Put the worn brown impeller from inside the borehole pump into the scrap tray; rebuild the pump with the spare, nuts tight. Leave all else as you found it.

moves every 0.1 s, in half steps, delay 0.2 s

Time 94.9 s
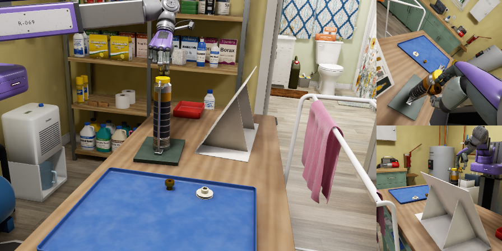C520 R483551536500600500485500401034t515523622i524572623m507571623r492531579l482532570e460504554

hold
hold
R500498497
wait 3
Rt500504500i500497500m500497500
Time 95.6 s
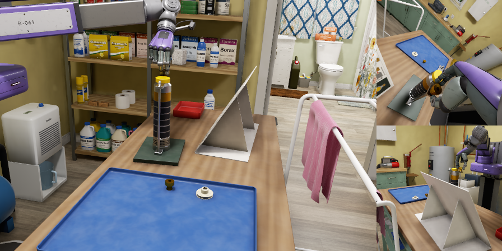C520 R483551536500600500485500401034t515523622i524572623m507571623r492531579l482532570e460504554

Rt500508500i500494500m500493500
Rt500511500i500491500m500493500
Rt500505500i500495500
Rt501499500i500495500m500495500
Rt501505498i500498499m499497499r500500499
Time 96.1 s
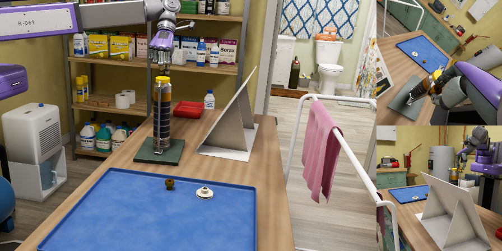C520 R483551536500600500485500401022t514529623i524565623m507566623r492531579l482532570e460504554

Rt502512496i499495499m499495498r500499497l500500498
R499498499t502519494i499493498m499494497r500499496l501499496
R499498499500482500500r500499496
R497496497501450499500i499492498m500493497r500499496l502499496
R497496497501418499500r500499496l501499496
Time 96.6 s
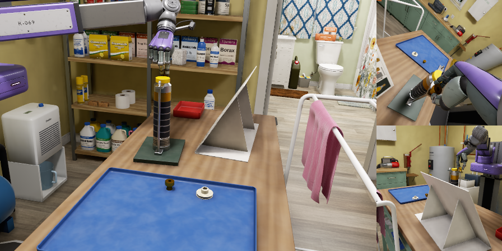C520 R483551536500600500486500401019t515529622i524564623m506564623r492530576l483532567e459504554

R497496497500398500500r500499496
R497496497500388500500t500516494r500499496l501499496
R497496497501384499500r500499496l501500496
R497496497503386497500
